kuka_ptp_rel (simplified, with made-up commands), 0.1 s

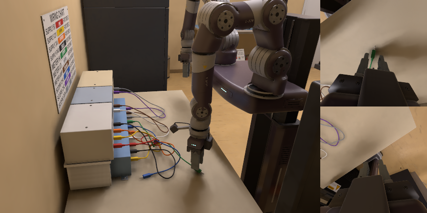R joints 68 27 12 131 -165 -20 126, 170 -413 962, 3 17 -98, -48 -86 -16, 30. L joints 10 19 64 99 -20 0 153, 291 228 842, -3 0 -100, 60 80 -2, 30. Torso joints 777. Base. Camera 551 933 1415, -15 -89 -43, -99 16 1

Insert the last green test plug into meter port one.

L: PTP_REL {A1 0.17, A2 0.60, A3 0.86, A4 -1.12, A5 0.12, A6 -0.51, A7 -0.61}
